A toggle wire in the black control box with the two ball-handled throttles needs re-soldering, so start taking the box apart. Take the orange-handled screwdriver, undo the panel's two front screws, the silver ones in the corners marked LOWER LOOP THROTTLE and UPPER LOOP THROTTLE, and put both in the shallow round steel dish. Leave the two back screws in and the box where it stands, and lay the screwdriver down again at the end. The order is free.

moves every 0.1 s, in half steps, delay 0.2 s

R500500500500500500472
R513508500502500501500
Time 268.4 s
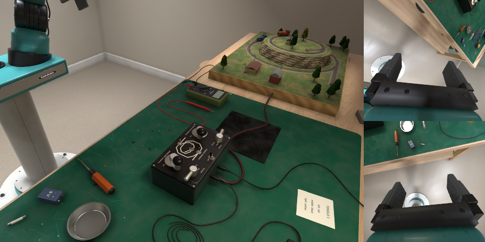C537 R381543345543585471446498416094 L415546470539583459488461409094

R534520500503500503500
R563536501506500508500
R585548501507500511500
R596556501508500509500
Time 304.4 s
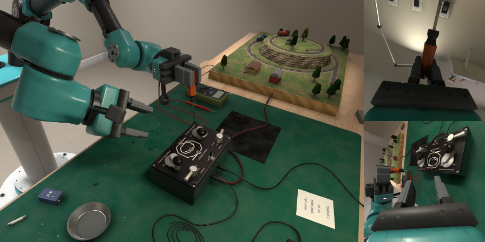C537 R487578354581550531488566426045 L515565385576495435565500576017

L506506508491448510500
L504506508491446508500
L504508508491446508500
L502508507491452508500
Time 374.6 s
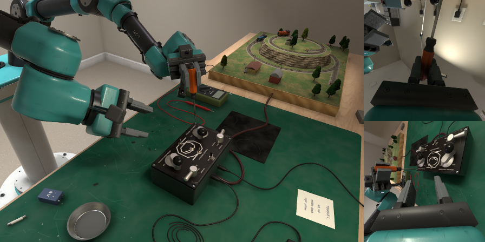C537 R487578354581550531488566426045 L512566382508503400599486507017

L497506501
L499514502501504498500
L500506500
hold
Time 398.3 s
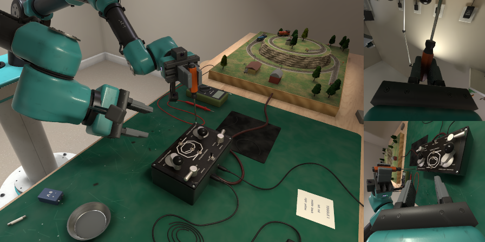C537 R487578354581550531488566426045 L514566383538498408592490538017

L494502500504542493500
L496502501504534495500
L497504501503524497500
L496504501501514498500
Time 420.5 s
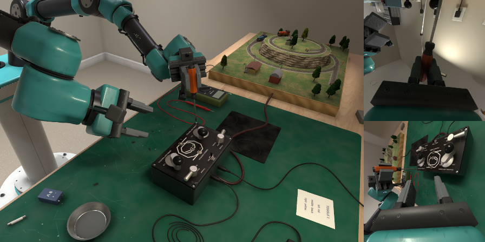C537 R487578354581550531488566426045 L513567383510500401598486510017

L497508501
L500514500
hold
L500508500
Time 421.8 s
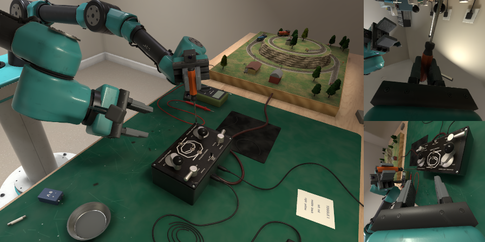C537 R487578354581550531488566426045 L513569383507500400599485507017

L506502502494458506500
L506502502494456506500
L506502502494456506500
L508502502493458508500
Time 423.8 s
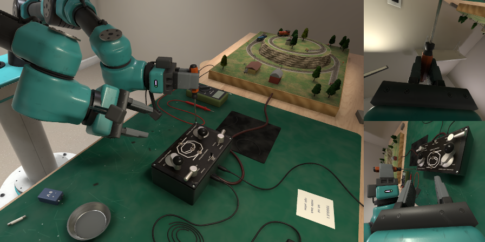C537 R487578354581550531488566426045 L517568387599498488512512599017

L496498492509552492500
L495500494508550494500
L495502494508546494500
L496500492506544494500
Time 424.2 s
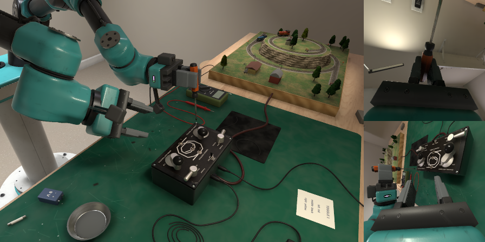C537 R487578354581550531488566426045 L516567386588495454547505588017

L497498495506542494500
L495500494506542494500
L495500496506540494500
L495500496506540494500
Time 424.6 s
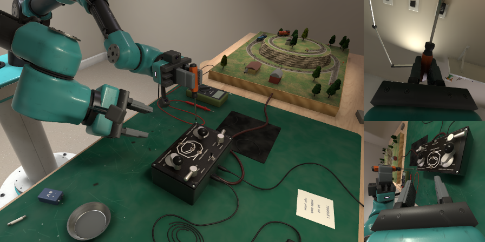C537 R487578354581550531488566426045 L516567384566495425575497566017

L495498496504540493500
L495500496504542493500
L494500498504542493500
L494500500506542494500
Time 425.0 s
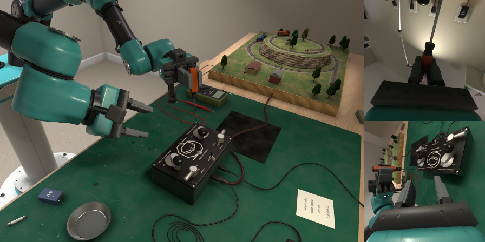C537 R487578354581550531488566426045 L514567383543496410590492544017

L494500498506542494500
L496502501504542493500
L496504501502532494500
L497504503501520496500
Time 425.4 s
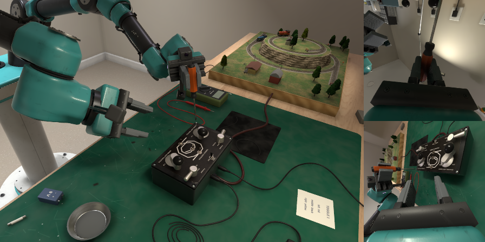C537 R487578354581550531488566426045 L513567383514500401598487513017

L497506501501510498500
L500512500
L500510500
hold
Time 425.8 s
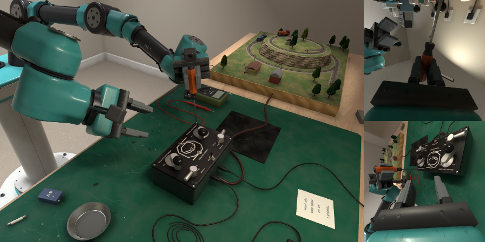C537 R487578354581550531488566426045 L513569383500502400599485500017

L500504500
hold
hold
L503502497500496500500
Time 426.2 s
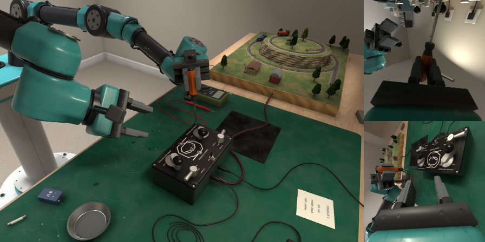C537 R487578354581550531488566426045 L513569383500501400599484500017

L503504497499488502500
L505502497495478503500
L505502497494468505500
L506502500494462506500
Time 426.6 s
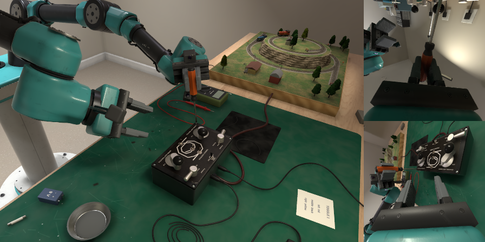C537 R487578354581550531488566426045 L513569383509500400599485509017

L506502500494458506500
L506502500494458506500
L506502502494458506500
L506502502494456506500
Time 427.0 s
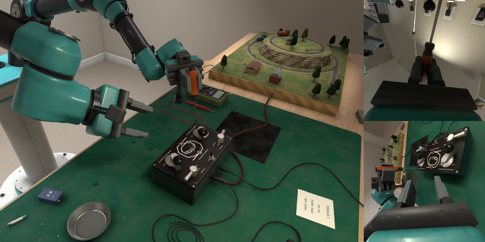C537 R487578354581550531488566426045 L515569383537496407592490538017

L506504502494456506500
L506504502493458508500
L505504504493458508500
L505504504493458508500
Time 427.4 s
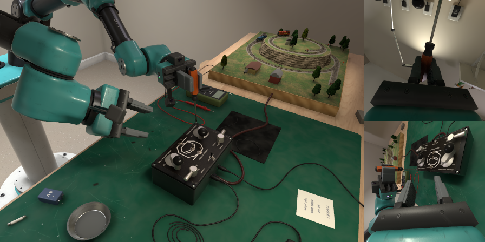C537 R487578354581550531488566426045 L516569384567494426574497568017

L503504503493456508500
L503504505493454508500
L505504506491450508500
L504504508491446508500
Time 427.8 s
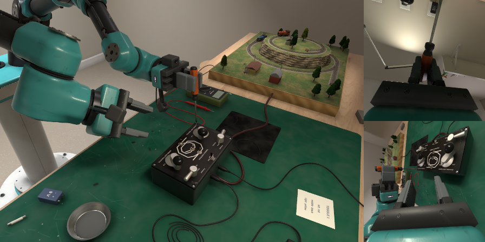C537 R487578354581550531488566426045 L517569386588494453547505588017

L502504507491448508500
L500504506491454508500
L501502504494464506500
L497494501497482503500
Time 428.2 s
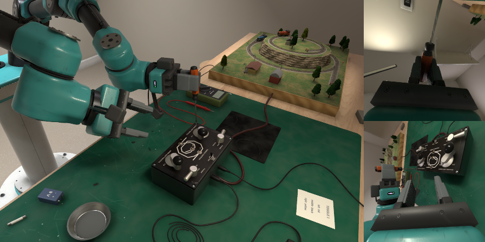C537 R487578354581550531488566426045 L517569387599498488513512599017

L496488501499500502500
L496488499503518499500
L499494496504532495500
L500498494506544494500
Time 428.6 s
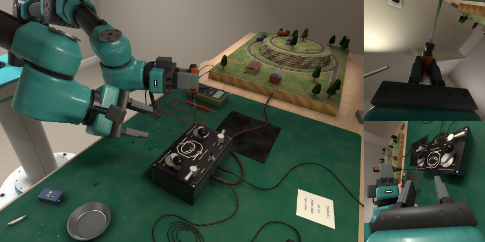C537 R487578354581550531488566426045 L517568387599498486514511598017

L498498493509550492500
L498500493509552492500
L496502492508548494500
L495500494508546494500
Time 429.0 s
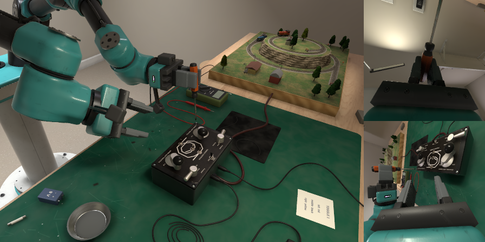C537 R487578354581550531488566426045 L516567386588494452548505588017

L497498497506542494500
L497500497506540494500
L495500494506540494500
L495498496506540494500
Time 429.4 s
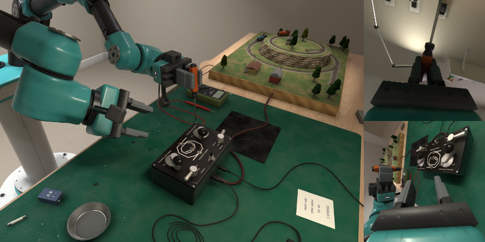C537 R487578354581550531488566426045 L515568384565495424576497565017

L495498496506542494500
L495500496504542493500
L496500499504542493500
L494500498504542493500
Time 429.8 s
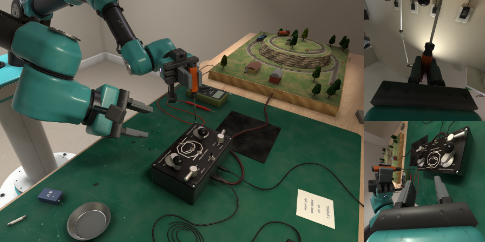C537 R487578354581550531488566426045 L514567383538497408592491538017

L494502498504542493500
L494502500504542493500
L496502501504534493500
L497502501504524495500
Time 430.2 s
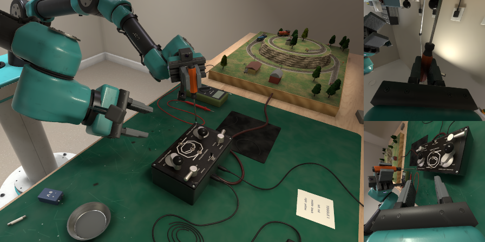C537 R487578354581550531488566426045 L513568383512500401598486512017

L497502501501514498500
hold
hold
hold
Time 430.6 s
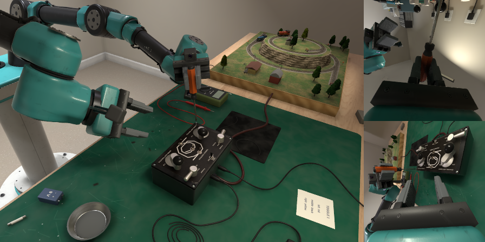C537 R487578354581550531488566426045 L513568383500502400599484500017

L500498500
L500500500
L500508500
L502514501
hold
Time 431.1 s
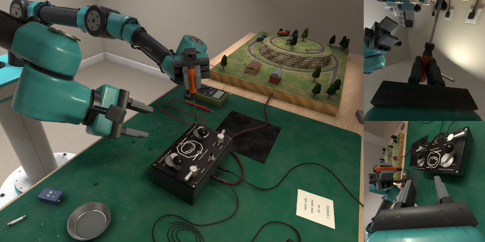C537 R487578354581550531488566426045 L513568383500501400599484500017

L500506500
hold
hold
L503504497500494500500
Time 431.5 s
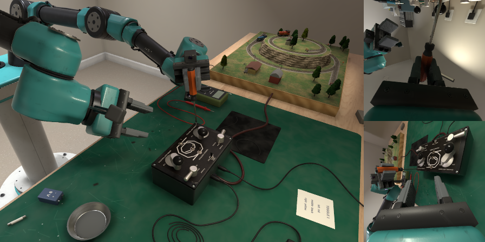C537 R487578354581550531488566426045 L513569383500501400599484500017

L503504497497486501500
L505502497495476503500
L505502497494468505500
L506502500494462506500
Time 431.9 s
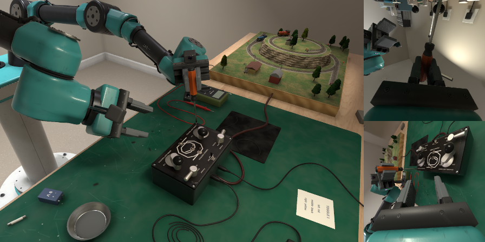C537 R487578354581550531488566426045 L513569383507499400599485507017

L506502500494460506500
L506502500494458506500
L506502502494456506500
L506502502494456506500
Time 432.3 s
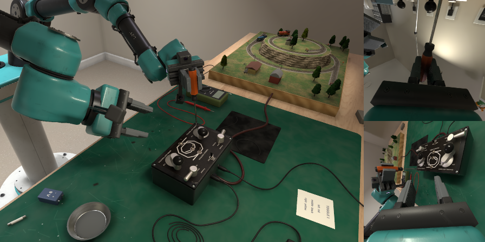C537 R487578354581550531488566426045 L515569383538495408592490538017

L506504502493458508500
L506504502493458508500
L505504504493458508500
L505504504494456506500
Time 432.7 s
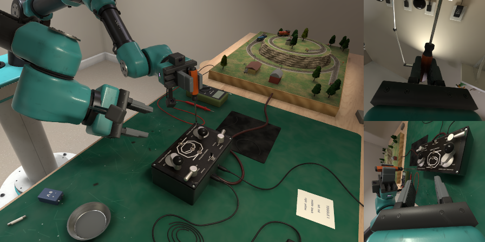C537 R487578354581550531488566426045 L516569384565493424576497565017

L503504503494456506500
L505504506493454508500
L505504506491450510500
L504504508491448510500
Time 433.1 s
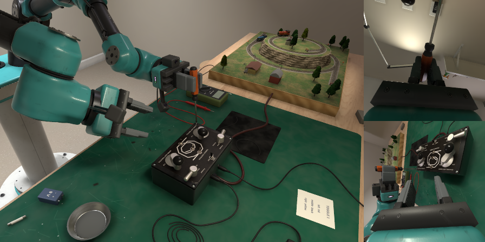C537 R487578354581550531488566426045 L517569385584493446554502584017

L500504506491448508500
L500504506491454508500
L501502504494466506500
L497494501497484503500
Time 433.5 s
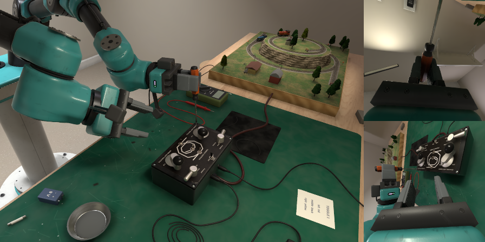C537 R487578354581550531488566426045 L517570387598496482519510598017

L496488501500500500500
L498488499503518499500
L501494496506534495500
L500498494506546494500
